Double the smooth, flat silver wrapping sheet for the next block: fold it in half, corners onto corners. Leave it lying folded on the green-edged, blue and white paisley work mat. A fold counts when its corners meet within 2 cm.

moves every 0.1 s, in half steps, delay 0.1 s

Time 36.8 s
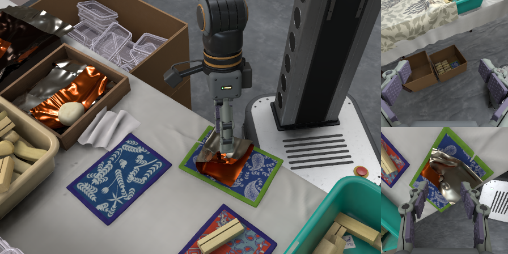C553 R511660365502596471492529595047e496572454 L689634348424544452452512587106e698577441

R497502514533500502472
R497508514531500503500
R498520508526500502500
R499532503520500501500
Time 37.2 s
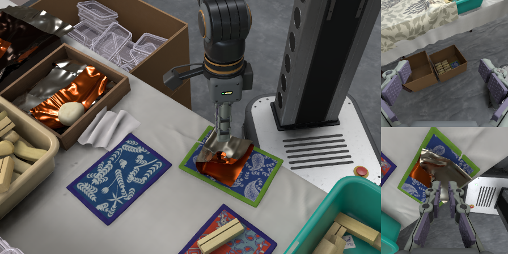C553 R511659367501599488491512599012e498575449 L689634348424544452452512587106e698577441

R498544501
R500550500
R500550500
R499544498
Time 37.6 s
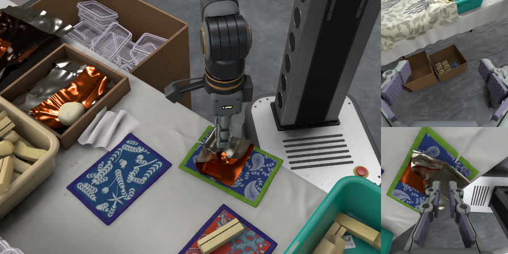C553 R511666367501600495491505599012e504580446 L689634348424544452452512587106e698577441

R497534499
R499524498500500500504
hold
R499508496500500500510
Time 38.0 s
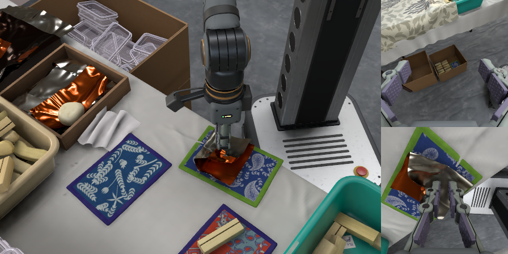C553 R511671367501600495491505599012e507583445 L689634348424544452452512587106e698577441

R500506493503500501500
R499506491503500501512
R499506488503500501500
R499506491503500501507
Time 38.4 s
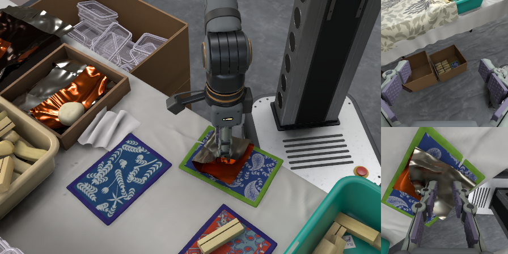C553 R511671366500600496491504600029e508583443 L689634348424544452452512587106e698577441

R499506491
R499506491502500499507
R499506491
R499506491502500499507
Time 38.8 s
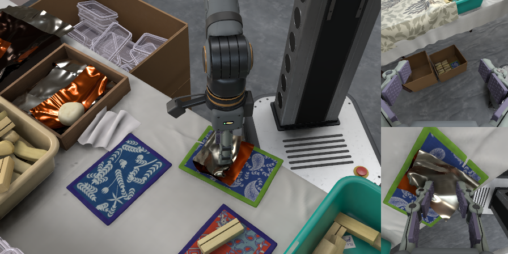C553 R511671365500600497491503600041e509584441 L689634348424544452452512587106e698577441

R499506491
R498506489500500500507
R499508488500500500500
R499508488
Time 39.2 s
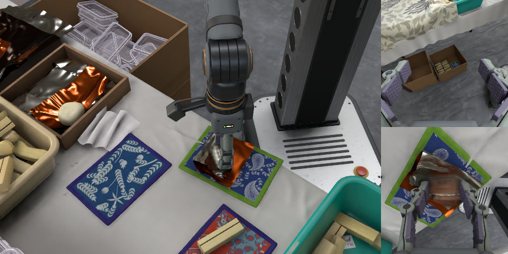C553 R511671363500600498491502600052e510585440 L689634348424544452452512587106e698577441

hold
hold
hold
R498508494500500500506
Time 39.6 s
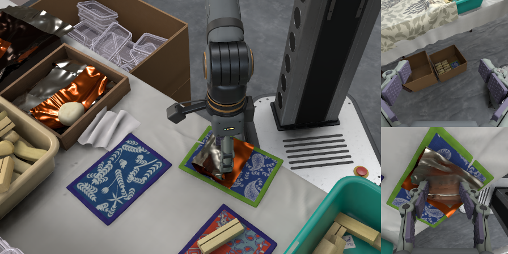C553 R512671363500600499491501600053e511585438 L689634348424544452452512587106e698577441

R499508491500500500511
R499510488
R499510488497500499513
R500508490
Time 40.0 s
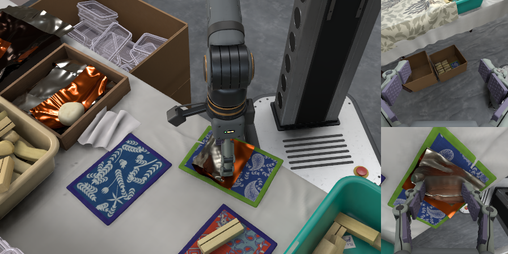C553 R512672361500600499491501600066e512585437 L689634348424544452452512587106e698577441

R500508490500500500507
R499508488
R499508488500500500507
R498508489
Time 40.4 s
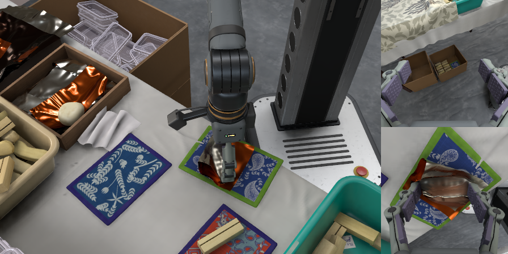C553 R512672360500600499491501600078e513586436 L689634348424544452452512587106e698577441

R499510491500500500507
R499508491
R500510490500500500507
R500510490
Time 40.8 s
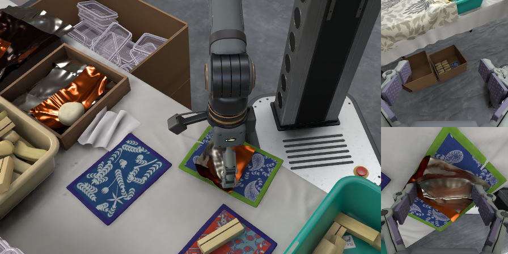C553 R512673358500600499491501600090e514586434 L689634348424544452452512587106e698577441

R499510491
hold
hold
R498506497
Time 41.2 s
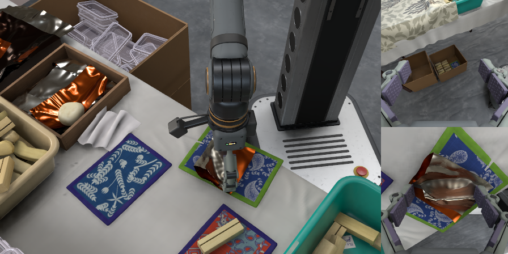C553 R512674357500600499491501600095e515587432 L689634348424544452452512587106e698577441

hold
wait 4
R499494498
R500480500
R498460501
